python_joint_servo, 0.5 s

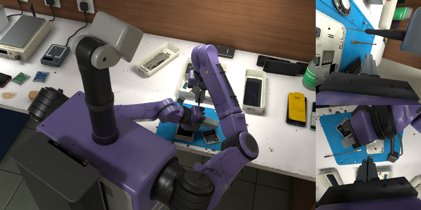R joints 65 7 123 77 2 142 155, 537 -7 101, 0 0 -100, -44 90 0, 7. L joints 27 20 124 106 8 49 87, 512 -94 33, 57 -67 -47, 23 -42 88, 0. Torso joints 613. Base. Camera -346 -445 1165, 54 39 -75, 58 -81 0
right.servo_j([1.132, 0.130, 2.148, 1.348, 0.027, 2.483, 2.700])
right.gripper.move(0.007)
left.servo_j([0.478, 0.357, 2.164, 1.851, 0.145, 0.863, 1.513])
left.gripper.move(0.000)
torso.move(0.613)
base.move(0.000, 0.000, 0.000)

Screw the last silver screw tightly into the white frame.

right.servo_j([1.260, 0.199, 1.986, 1.330, 0.370, 2.278, 1.746])
right.gripper.move(0.000)
left.servo_j([0.491, 0.346, 2.164, 1.828, 0.157, 0.856, 1.507])
base.move(0.000, 0.000, -0.001)
